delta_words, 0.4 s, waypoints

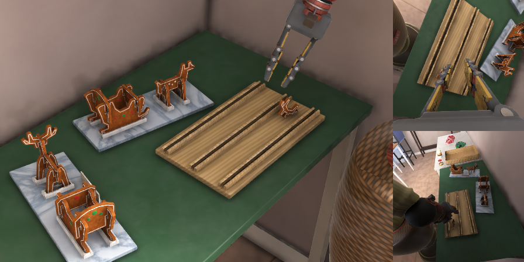R 230 847 1279, -37 91 -19, -91 -32 26, 32. Camera 997, 2 63 78, 100 -4 0

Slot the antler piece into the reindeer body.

R right 16 down 21 away 3 tipnear 11 cw 23 tipright 5
